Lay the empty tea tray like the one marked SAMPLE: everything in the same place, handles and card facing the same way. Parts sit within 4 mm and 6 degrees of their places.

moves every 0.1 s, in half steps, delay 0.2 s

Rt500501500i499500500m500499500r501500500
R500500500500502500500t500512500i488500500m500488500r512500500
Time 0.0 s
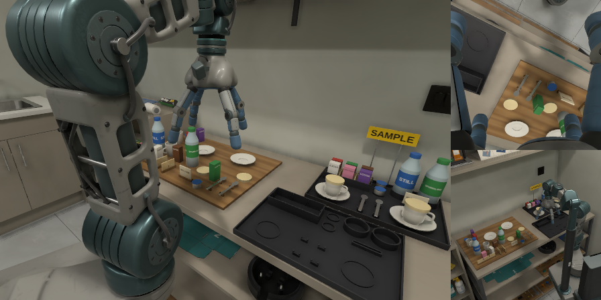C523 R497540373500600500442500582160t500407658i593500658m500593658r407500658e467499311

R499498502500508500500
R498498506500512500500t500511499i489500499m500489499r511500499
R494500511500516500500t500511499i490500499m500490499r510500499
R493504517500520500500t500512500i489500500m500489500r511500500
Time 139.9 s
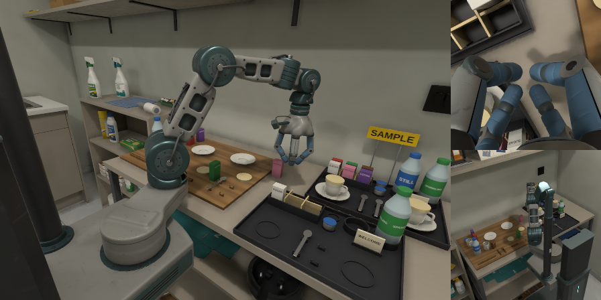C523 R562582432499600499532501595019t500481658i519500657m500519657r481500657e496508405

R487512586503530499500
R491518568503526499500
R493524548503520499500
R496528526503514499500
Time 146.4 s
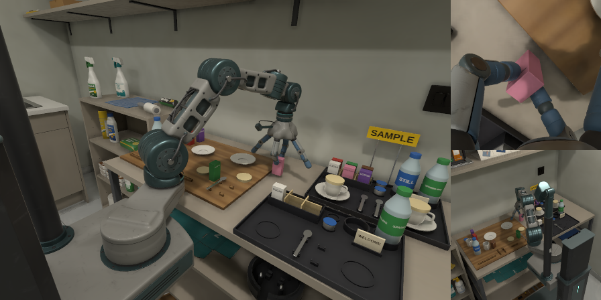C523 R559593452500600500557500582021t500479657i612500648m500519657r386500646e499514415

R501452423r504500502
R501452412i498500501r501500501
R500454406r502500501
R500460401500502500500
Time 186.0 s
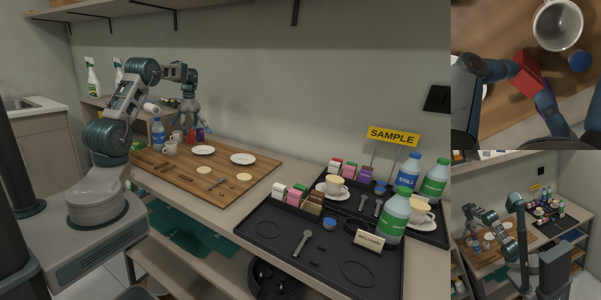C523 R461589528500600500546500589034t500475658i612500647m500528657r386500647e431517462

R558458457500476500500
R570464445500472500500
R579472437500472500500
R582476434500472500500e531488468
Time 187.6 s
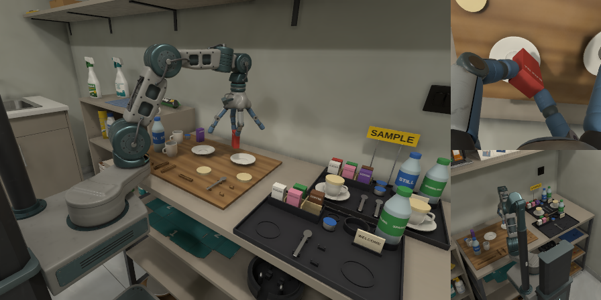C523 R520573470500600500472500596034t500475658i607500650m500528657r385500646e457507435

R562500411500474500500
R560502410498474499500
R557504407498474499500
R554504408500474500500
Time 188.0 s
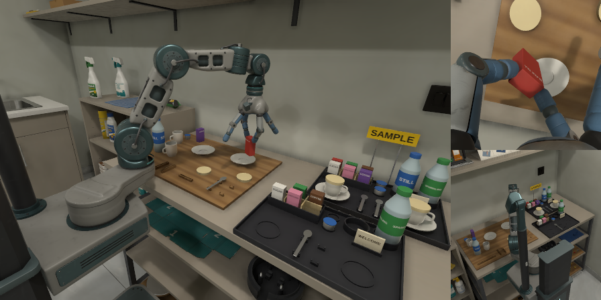C523 R533573451500600500454500589034t500475658i607500650m500528657r385500646e465507428

R553506406500474500500
R551508405501474498500
R549512406501472498500
R545516410498472499500
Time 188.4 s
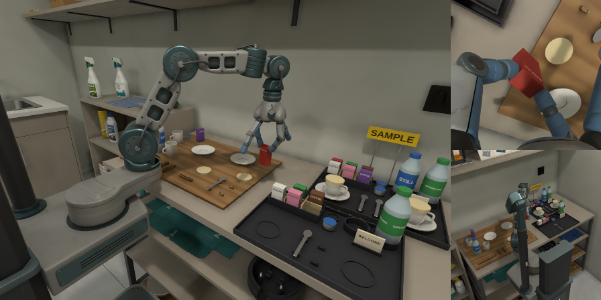C523 R545575431500600500438500578034t500475658i607500650m500528657r385500646e473508420

R540518420498476499500
R531520436500478500500
R518520455501482498500e518512483
R510520474501486498500
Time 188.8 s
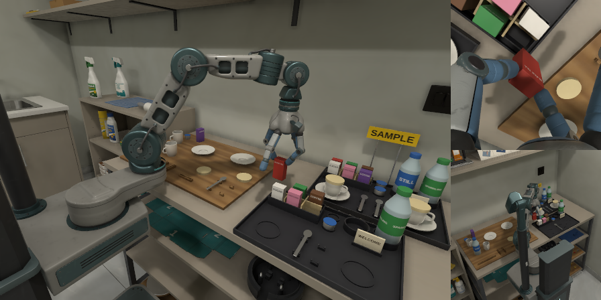C523 R553578414500600500424500565034t500475658i607500650m500528657r385500646e481509412

R504512493
R501504496498498499500
R501500498
hold
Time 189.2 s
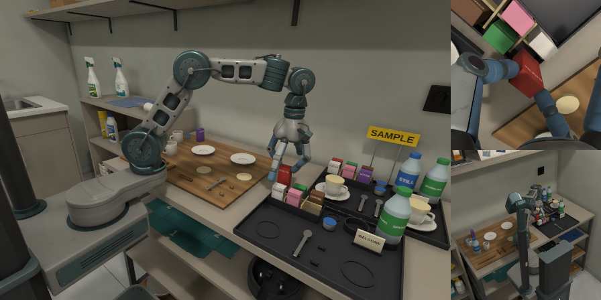C523 R555581411500600500420500560034t500475658i607500650m500528657r385500646e482511411

hold
R497504501497500497500
R495508503494500492500
R492518504493500489500
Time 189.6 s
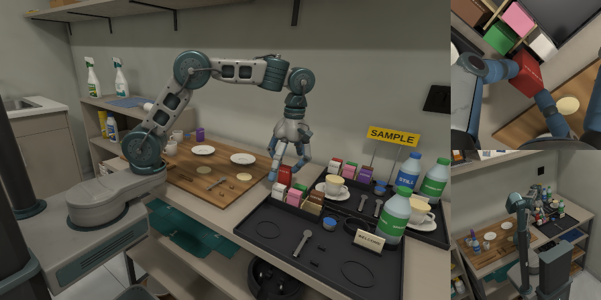C523 R554581411501600499420501560034t500475658i607500650m500528657r385500646e482510412

R493530502493500489500
R496538499494500494500
R497538501495498496500
R498532499
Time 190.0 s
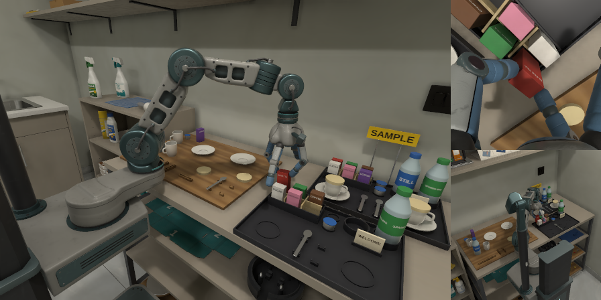C523 R553587411508600494420509559034t500475658i607500650m500528657r385500646e478509415

R500524500
R500516500
R500514500
R500508500
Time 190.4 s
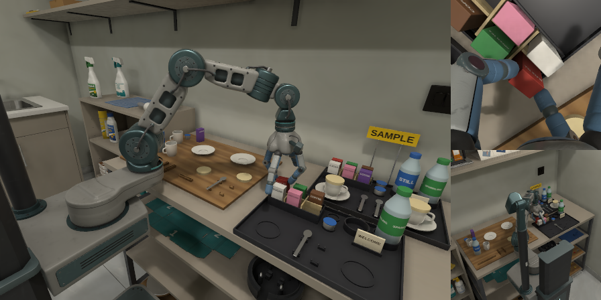C523 R553593411508599493420511559034t500475658i607500650m500528657r385500646e478510415

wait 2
Rt500502499m500496499
Rt500500501m500501500
R497502501t500498500m500502500
Rt500497500m500504500
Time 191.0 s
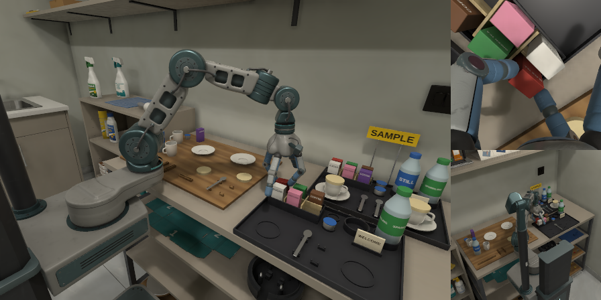C523 R553594411508599493420511559034t500475658i607500650m500528657r385500646e478510415

Rt500497499
Rt500497500i501500499m500501500
Rt500497500i509500494m500499500r495500496
Rt500499500i511500493m500498500r494500495
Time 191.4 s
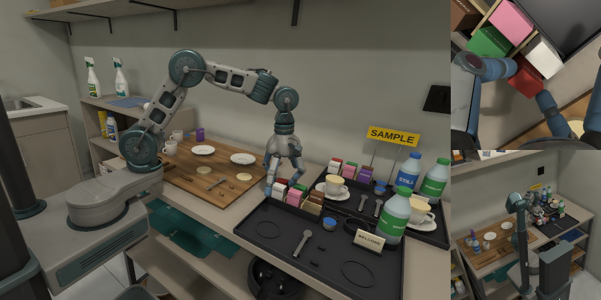C523 R553594411508599493420511559041t500472658i607500650m500532658r385500646e478510415

Ri509500494r494500495
Ri506500496
R499496502
R499488502
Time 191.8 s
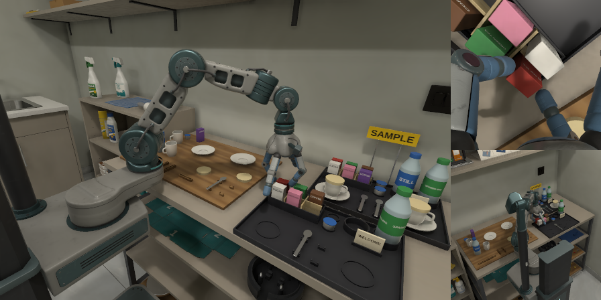C523 R553594411508599493420511559041t500470658i618500644m500530658r380500641e478510415

R499480502
R500472500501502498500
R493470508501504498500i502500498r498500498
R482470524502506501500i503500497
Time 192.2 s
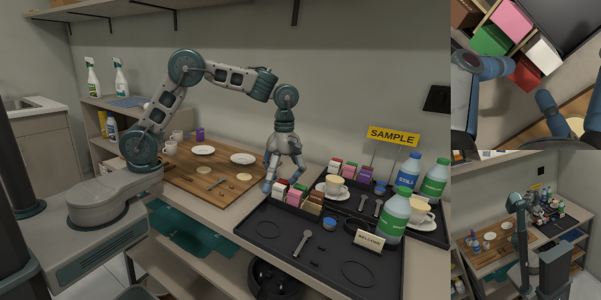C523 R553591412509599493420511559041t500470658i620500642m500530658r379500641e477509415

R467472544504506501500i503500497r498500498
R455474561504508501500
R445476575506510502500r499500499
R440480584506510502500i501500499
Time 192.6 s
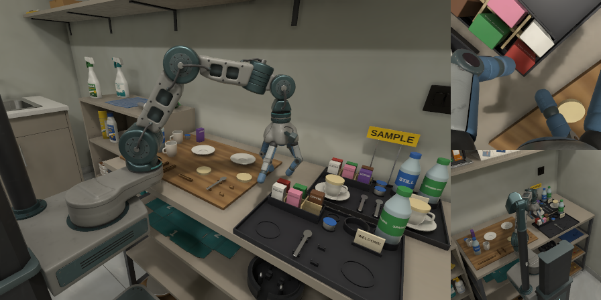C523 R548585418509599495423510562041t500470658i623500639m500530657r377500639e470507418

R439484586508510502500
R437486587507510504500
R437488587507510504500
R437488587507510504500
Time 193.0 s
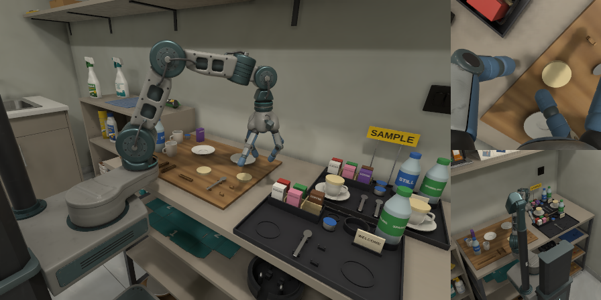C523 R535581436507600499428506569041t500470658i624500638m500530658r376500639e460504423

R437490587505510506500e460498527
R436492589503508505500
R436494589503508503500
R437494587503510503500
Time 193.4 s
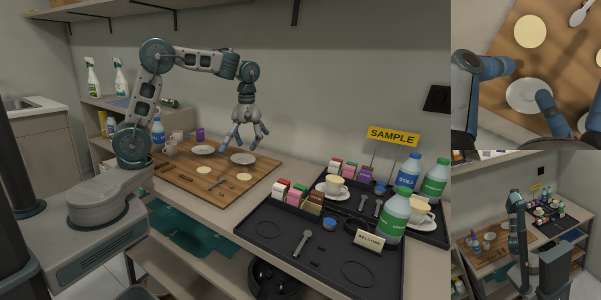C523 R522578454504600502433502574041t500470658i624500638m500530657r376500638e451503429

R437496587501510503500
R436498589501508503500
R436498589501508503500
R436498589499510502500
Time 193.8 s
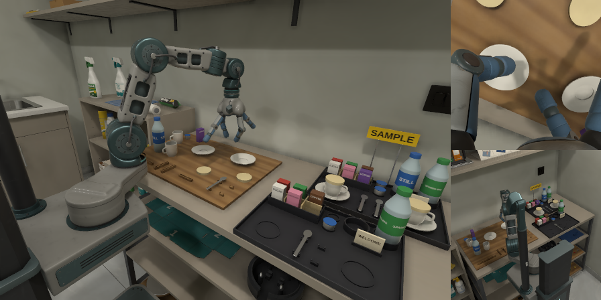C523 R508577473503600502438500579041t500470658i624500638m500530658r376500638e445503434

R436500589499510502500
R436502589501508503500
R437504587501508503500
R439506588499510502500
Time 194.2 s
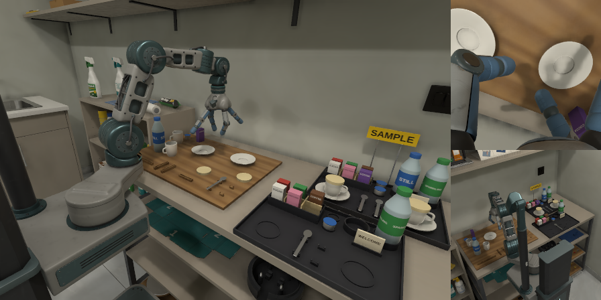C523 R494577492502600502444500583041t500470658i624500638m500530658r376500638e441505442

R436508589500510500500e484526551
R436508589502510501500e484530551
R436510589502508501500
R439514588499508502500
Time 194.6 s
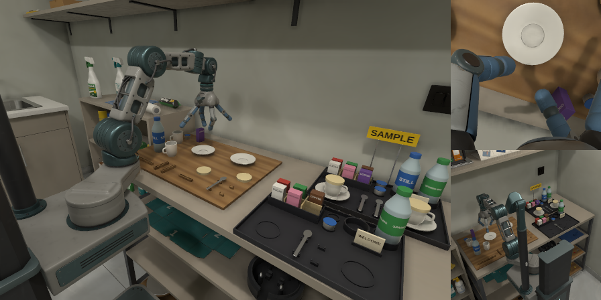C523 R481579511501600501451500587041t500470658i624500638m500530658r376500638e438511453

R439518586499510502500
R439522588500510500500
R440528584500510500500
R442536582500510500500
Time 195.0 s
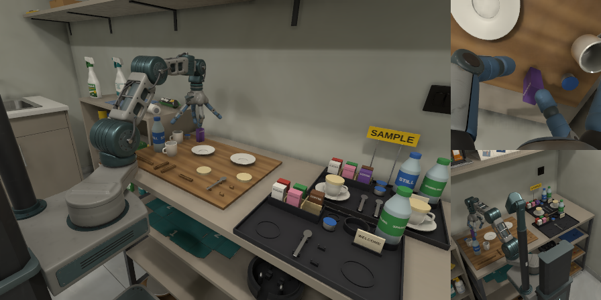C523 R467582530500600500457500590041t500470658i624500638m500530658r376500638e436520466

R451542568502510501500
R465548552502508501500e500554540
R479546533500506500500e507540523
R493542517e505520510
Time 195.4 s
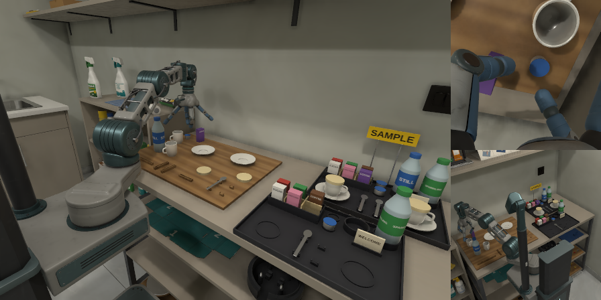C523 R455590545500600500464500593041t500470658i624500638m500530658r376500638e435533477

R500528506e502506501
R499512502e501500498
Re501498496
hold
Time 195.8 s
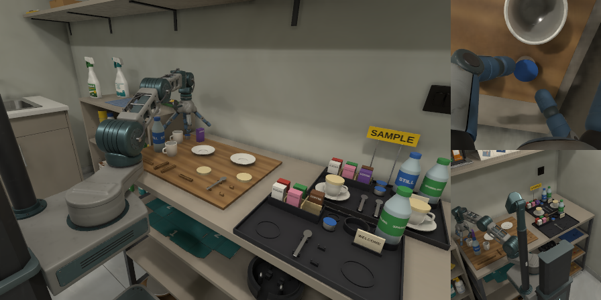C523 R453597549500600500466501594041t500470658i624500638m500530658r376500638e435536479

hold
R501502498500506500500t500498500m500502500
R501506498500510500500
R500516500500512500500
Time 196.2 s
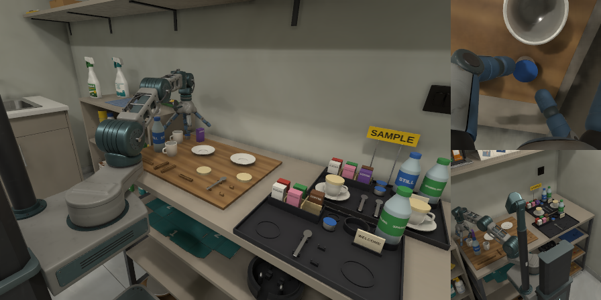C523 R454598549500600500466500594041t500470658i624500638m500530658r376500638e435536479

R500526500500510500500
R501530498500506500500
R500526500
R500514500
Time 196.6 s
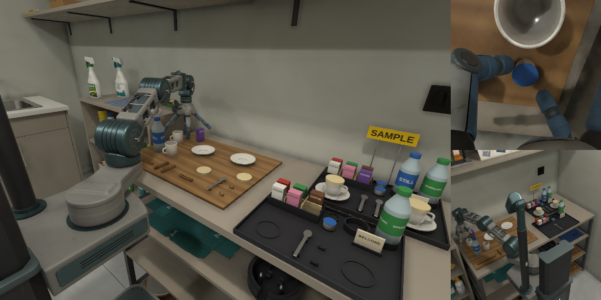C523 R454602548500600500473500596044t500468658i624500638m500532658r376500638e435536479

hold
hold
Rt500506500m500495500
hold
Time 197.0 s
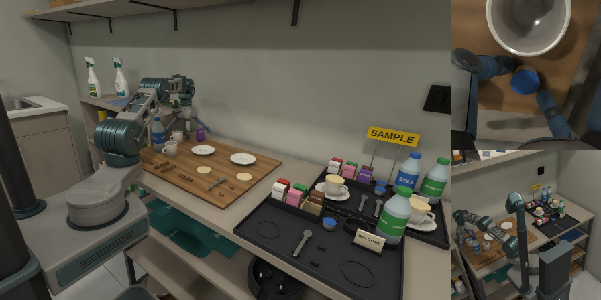C523 R454604548500600500474500596045t500468658i624500638m500532658r376500638e435536479

Rt500506499m500495500
Rt500506499m500495500
Rt500506500m500495500
Rt500501500m500497499
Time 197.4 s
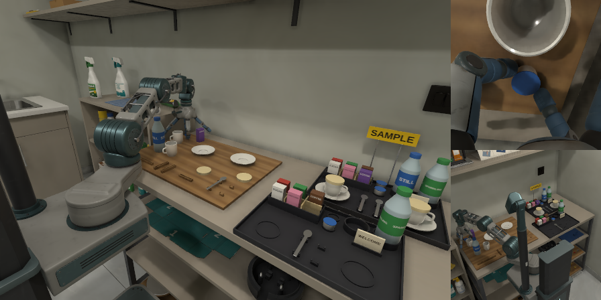C523 R453604548500600500474500596033t500475658i624500638m500527658r376500638e435536479

Rt500503498i496500503m500492496r502500502
Ri493500506r505500504
Rt500506498m500492497r506500506
R500488500i493500505r507500505
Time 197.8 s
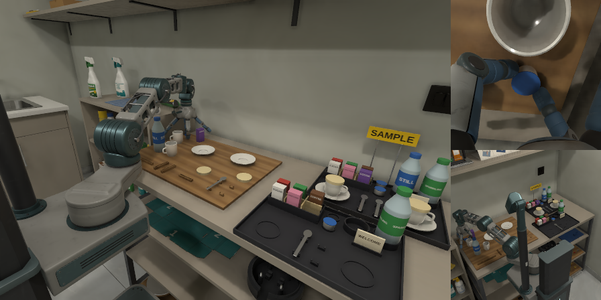C523 R453604548500600500474500596030t500476658i621500641m500525657r378500640e435536479

R503472499i493500505r507500505
R504452495i493500505r506500504
R509438490500502500500i494500504r507500505
R521426475i495500504r506500504
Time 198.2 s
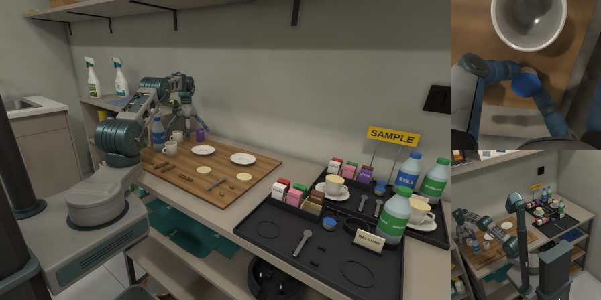C523 R454599548500600500474500596028t500477657i612500647m500524657r386500646e435535478

R537424457
R551430439500502500500
R561442427i500500499r502500501e513438445
R565454420500502500500i502500498e512444443
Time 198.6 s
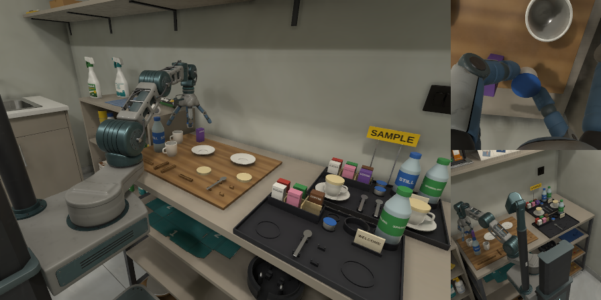C523 R461584540500600500475500597028t500477657i608500651m500525657r392500650e438525471

R568464417i501500499e515450440
R571472414499502502500i499500501e519460441
R571476414e521468448
R571480415498502499500e518470449
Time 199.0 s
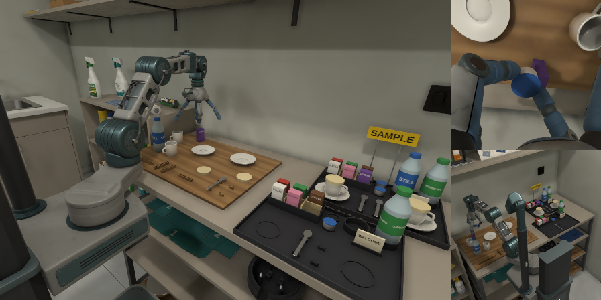C523 R476575522500600501476499597028t500477657i609500650m500525657r393500651e441514458

R573484414498502499500e520474452
R573488414
R571490414498502499500
R573492414
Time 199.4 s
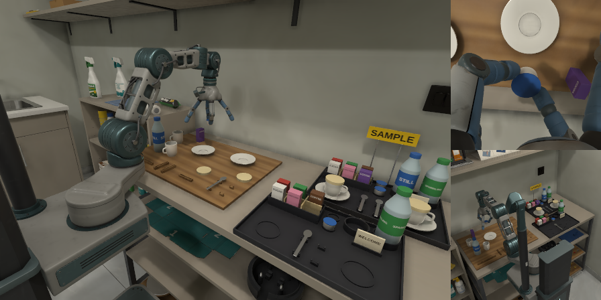C523 R491572504500600501477499597028t500477657i607500651m500524657r394500651e446508448

R573494414500502500500
R573498414
R573500414498502499500
R571500414498502499500
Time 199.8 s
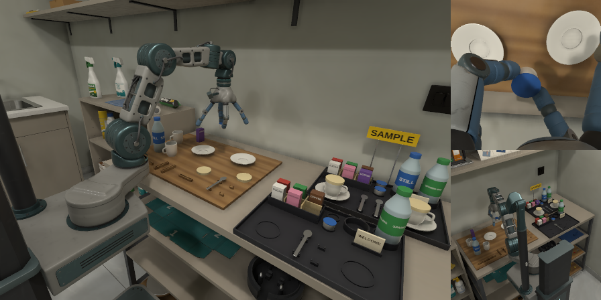C523 R506571486500600501478499598028t500477657i607500651m500524657r394500651e451506439

R571502414
R574502412500504500500
R573504414
R573506414
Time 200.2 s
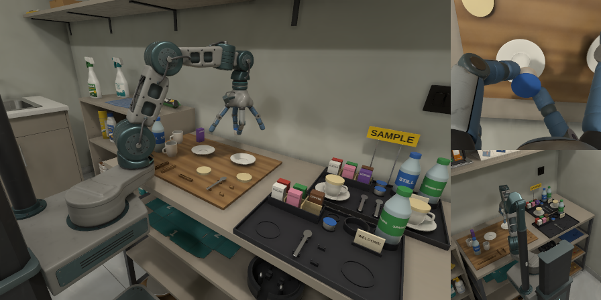C523 R522571467500600500480500598028t500477657i607500651m500524657r394500651e459505432

R571506414e546510475
R571508414498502499500e550512476
R571510414e553512471
R573510414500502500500e556516468
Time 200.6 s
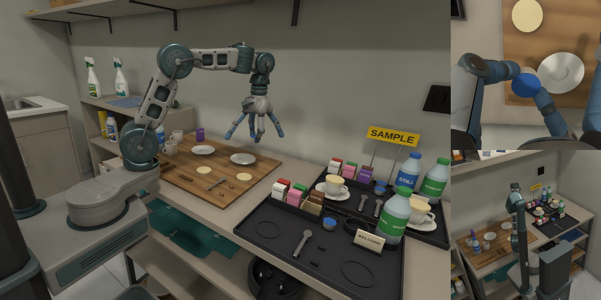C523 R537572449500600500481500598028t500477657i607500651m500524657r394500651e469507426

R573512414
R573512414501502498500
R573514414
R571516414500502500500
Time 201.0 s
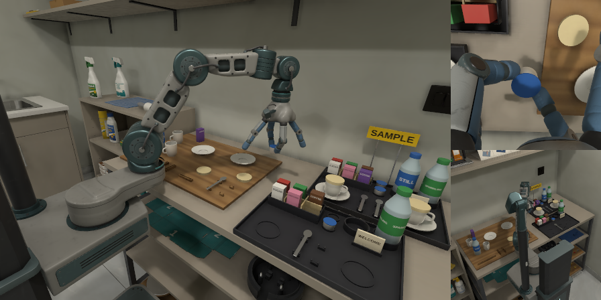C523 R553575430500600500482500598028t500477657i607500651m500524657r394500651e482511418

R571518415500504500500
R573518416
R571520415
R571524415501502498500
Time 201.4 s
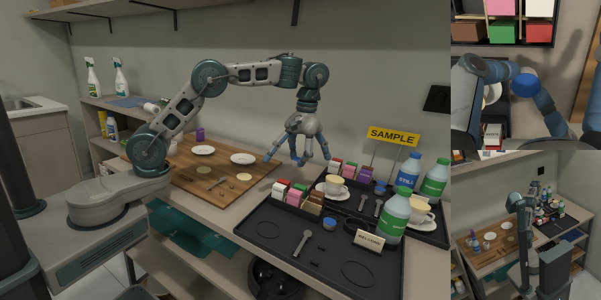C523 R568578412499600500484500599028t500477657i607500651m500524657r394500651e497518408

R570526417e567548427
R564526424499502497500e561538421
R552528435e549538423
R535532455501502498500e535534444
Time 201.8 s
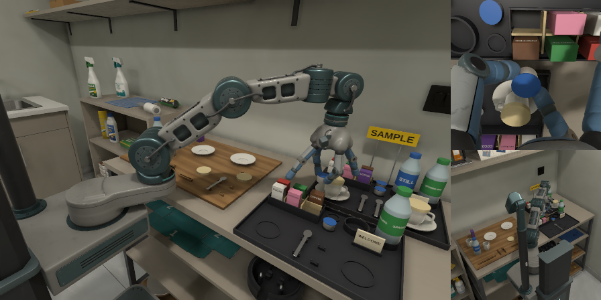C523 R583584395499600500485500599028t500477657i607500651m500524657r394500651e512528393

R523536474e517522472
R512546489e504506493
R505552497e498494499
R500550500
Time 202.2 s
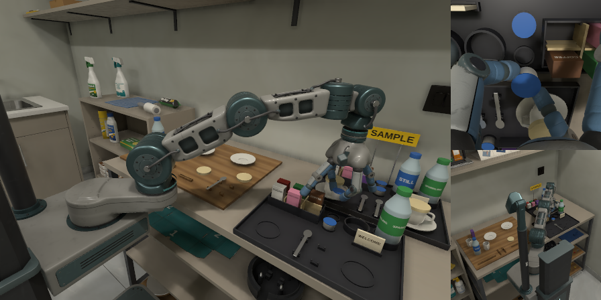C523 R588592388500600500486500599028t500477657i607500651m500524657r394500651e517534385

R500538500
R499520502
hold
hold
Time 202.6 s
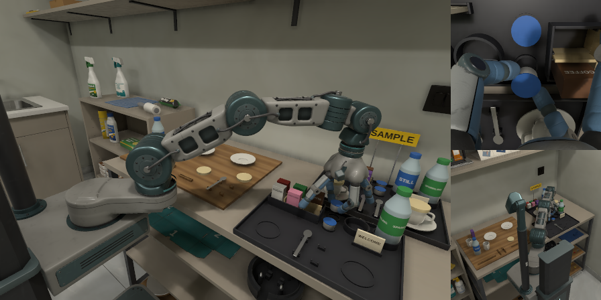C523 R589600388500600500485500599028t500477657i607500651m500524657r394500651e516533386

hold
R499506497499500502500
R499514497497500501500
R499520497
R500522500
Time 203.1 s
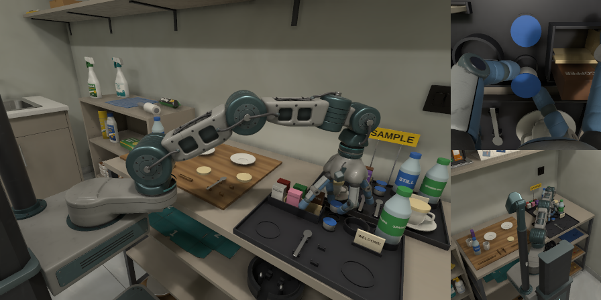C523 R588601388500600500486500599028t500477657i607500651m500524657r394500651e517533386

R501522498500502500500
R500522500
R500514500500500500500
hold
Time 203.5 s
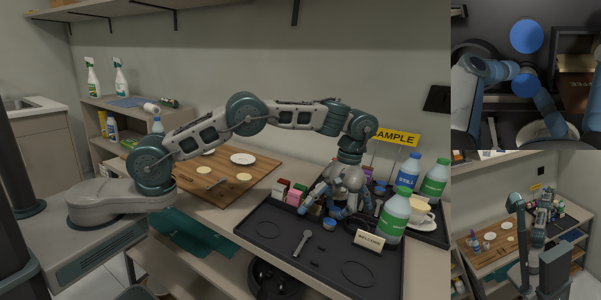C523 R588606387499600499486501599028t500477657i607500651m500524657r394500651e517534386

hold
hold
Rt500502499m500497499
Rt500500499m500500499
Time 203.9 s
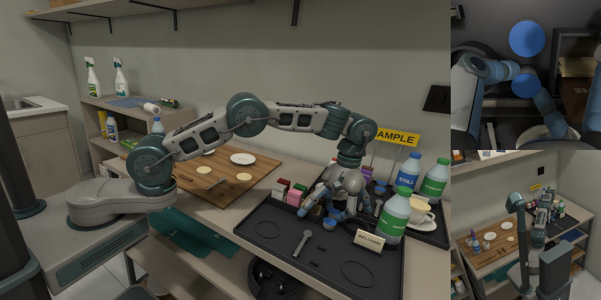C523 R588607387500600499486501599028t500478657i607500651m500524657r394500651e517534386

Rt500498500m500502500
Rt500496500m500504500
Rt500493500i505500497m500505500r495500497
Ri510500493r489500493
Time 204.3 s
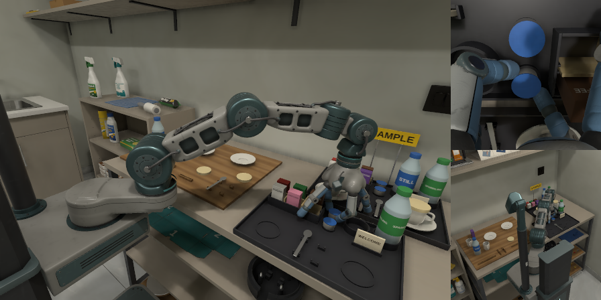C523 R588607387499600499486501599033t500475657i607500651m500527657r394500651e517534386

Ri511500492m500502500r488500492
Ri510500491r489500491
Ri506500495r493500494
Ri505500495r495500495
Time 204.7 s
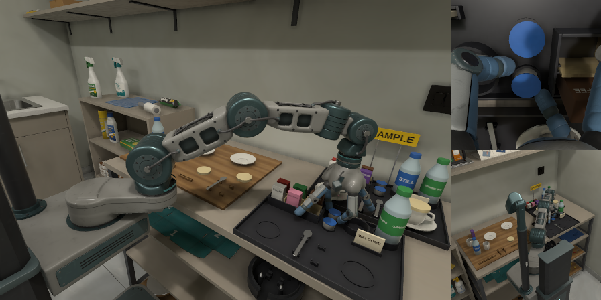C523 R588607387499600499486501599040t500470657i618500643m500530657r381500643e517534386

Rt500500501e502500488
R500498500i502500498
R500484500m500502501
R499468502t500499500
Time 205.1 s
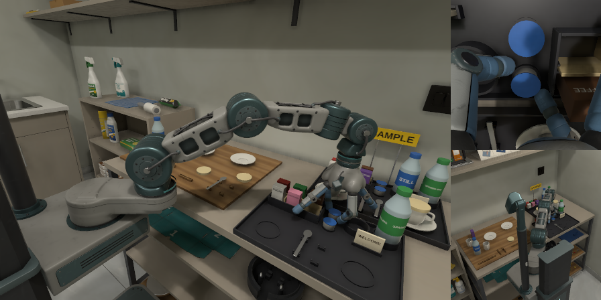C523 R588607387499600499486501599040t500470658i623500639m500530657r377500639e517534385

R499448502
R501436498m500499500
R497438501m500499500e505510512
R491450508502502501500e500502506
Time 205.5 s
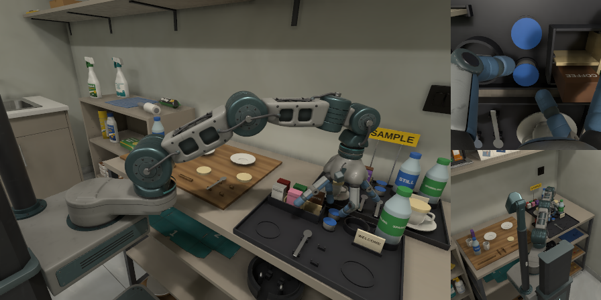C523 R588597387500600499486501599042t500469658i624500638m500531658r376500639e517533385

R483464522500506500500e484478516
R473472533497510501500e469456526
R458476558497512501500e455438530
R446480571500514500500e444430532
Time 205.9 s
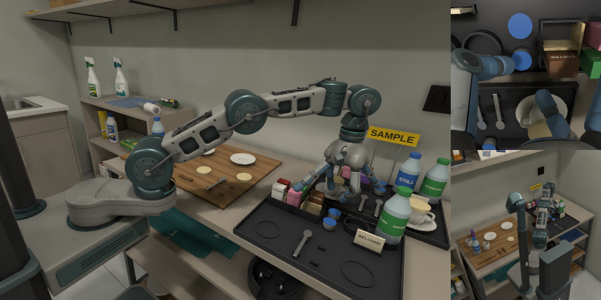C523 R586588391500600499490501600041t500469658i624500638m500530658r376500639e514530388

R435480578500514500500e439436535
R433482586500514500500e442448538
R434486588502514501500e444456539
R432486588502514501500
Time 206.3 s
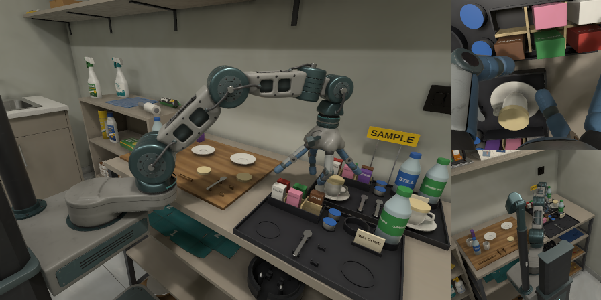C523 R573584408500600499500501600041t500469658i624500638m500530658r376500639e502516396

R432488588501514503500
R432490588499512502500
R434492588499512502500
R432492590500512500500
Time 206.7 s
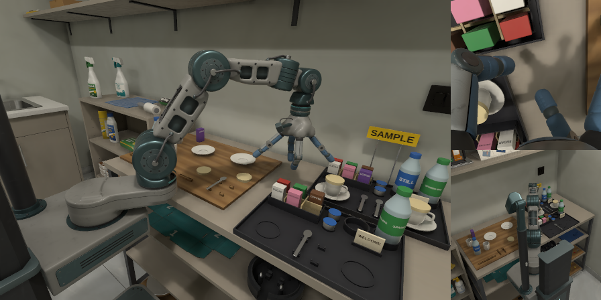C523 R559581426500600499511501599041t500469658i624500638m500530658r376500639e490509404

R432494588502512501500
R433494586502514501500
R435494586499514502500
R434494588499512502500
